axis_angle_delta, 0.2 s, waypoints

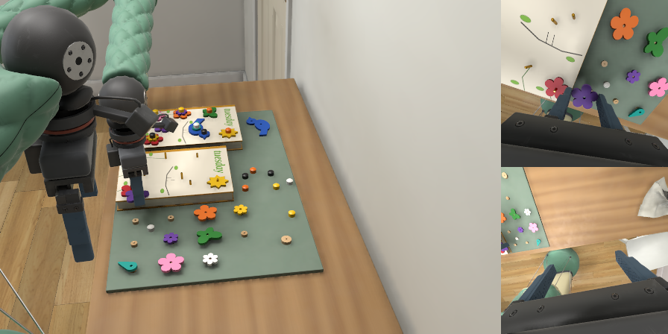R 494 -473 343, 0 0 -100, 0 -100 0, 110. L 531 -59 73, 0 -1 -100, 10 -99 1, 46. Camera 595 -1037 775, 14 82 -56, 98 -18 -1

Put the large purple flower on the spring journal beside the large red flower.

right position: 0.1 -0.1 0.0
left position: 1.0 5.1 -0.4; rotation: 0.10 0.04 -0.99 5.0; gripper: 3.5
